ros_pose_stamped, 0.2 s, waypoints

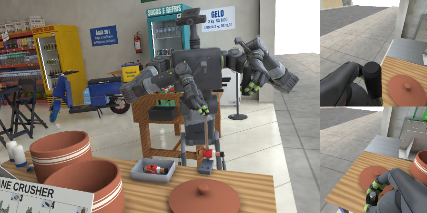R 491 17 263, 14 51 -85, 97 -26 1, 18, tips 15 27 124, 24 58 126, 6 62 125, -10 42 56, -22 42 51. L 540 178 355, 26 -52 -81, -90 -44 0, 22, tips 16 -27 124, 25 -62 126, 7 -66 125, -10 -43 56, -22 -42 51. Base. Camera 1494 -30 556, -96 -14 -25, -12 99 -10
right_pose: {position: {x: 0.4906, y: 0.0175, z: 0.2634}, orientation: {x: -0.762, y: -0.587, z: -0.218, w: 0.164}}
right_gripper: {position: 0.0185}
right_thumb: {thumb_x: 0.0154, thumb_y: 0.0266, thumb_z: 0.1244}
right_index: {index_x: 0.0241, index_y: 0.0583, index_z: 0.1255}
right_middle: {middle_x: 0.0057, middle_y: 0.0618, middle_z: 0.1251}
right_ring: {ring_x: -0.0103, ring_y: 0.0420, ring_z: 0.0558}
right_little: {little_x: -0.0218, little_y: 0.0418, little_z: 0.0508}
left_pose: {position: {x: 0.5398, y: 0.1784, z: 0.3547}, orientation: {x: 0.807, y: -0.504, z: 0.261, w: 0.162}}
left_gripper: {position: 0.0225}
left_thumb: {thumb_x: 0.0160, thumb_y: -0.0267, thumb_z: 0.1243}
left_index: {index_x: 0.0249, index_y: -0.0620, index_z: 0.1260}
left_middle: {middle_x: 0.0067, middle_y: -0.0663, middle_z: 0.1248}
left_ring: {ring_x: -0.0099, ring_y: -0.0428, ring_z: 0.0560}
left_little: {little_x: -0.0217, little_y: -0.0416, little_z: 0.0511}
base: {forward: 0.0000, left: 0.0000, turn_left: 0.000}

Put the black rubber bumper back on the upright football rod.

right_pose: {position: {x: 0.4911, y: 0.0174, z: 0.2283}, orientation: {x: -0.762, y: -0.586, z: -0.219, w: 0.164}}
right_gripper: {position: 0.0044}
right_thumb: {thumb_x: 0.0169, thumb_y: 0.0409, thumb_z: 0.1198}
right_index: {index_x: 0.0224, index_y: 0.0501, index_z: 0.1226}
right_middle: {middle_x: 0.0060, middle_y: 0.0552, middle_z: 0.1230}
right_ring: {ring_x: -0.0105, ring_y: 0.0423, ring_z: 0.0557}
right_little: {little_x: -0.0214, little_y: 0.0418, little_z: 0.0506}
left_pose: {position: {x: 0.5399, y: 0.1781, z: 0.3551}, orientation: {x: 0.807, y: -0.504, z: 0.261, w: 0.162}}
left_gripper: {position: 0.0073}
left_thumb: {thumb_x: 0.0197, thumb_y: -0.0427, thumb_z: 0.1203}
left_index: {index_x: 0.0223, index_y: -0.0514, index_z: 0.1226}
left_middle: {middle_x: 0.0070, middle_y: -0.0602, middle_z: 0.1229}
left_ring: {ring_x: -0.0100, ring_y: -0.0431, ring_z: 0.0558}
left_little: {little_x: -0.0210, little_y: -0.0409, little_z: 0.0518}
base: {forward: -0.0001, left: 0.0008, turn_left: 0.001}
